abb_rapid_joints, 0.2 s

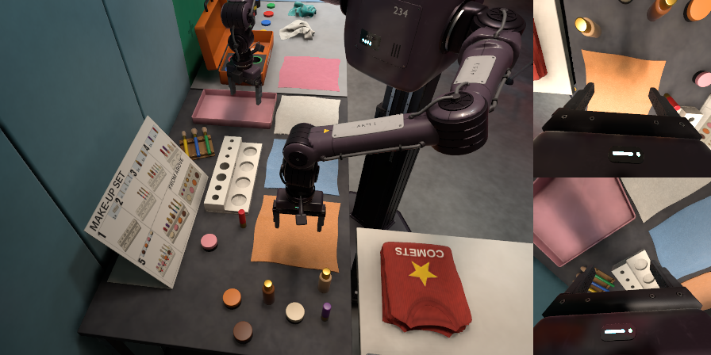R joints 26 104 -53 129 -62 -6 105, 280 -401 191, 0 0 -100, -23 97 0, 100. L joints 88 20 -109 79 -70 2 10, 518 89 151, 0 0 -100, 65 -76 0, 100. Torso joints 833. Base. Camera 943 464 963, -44 -51 -74, -74 68 -3
T_ROB_R: MoveAbsJ [26.4,104.3,-52.8,129.4,-61.9,-6.0,105.1], vmax, fine, tool0;
T_ROB_R: g_MoveTo 100.0;
T_ROB_L: MoveAbsJ [87.6,19.8,-109.3,78.6,-69.7,1.8,10.0], vmax, fine, tool0;
T_ROB_L: g_MoveTo 99.6;
Set_torso [832.6];
Set_base [0.0,0.0,0.0];

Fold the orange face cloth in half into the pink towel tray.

T_ROB_R: MoveAbsJ [26.4,92.8,-47.3,130.6,-72.3,-11.7,110.1], vmax, fine, tool0;
T_ROB_R: g_MoveTo 95.0;
T_ROB_L: MoveAbsJ [87.3,19.6,-109.5,78.2,-69.5,1.8,9.8], vmax, fine, tool0;
T_ROB_L: g_MoveTo 94.6;
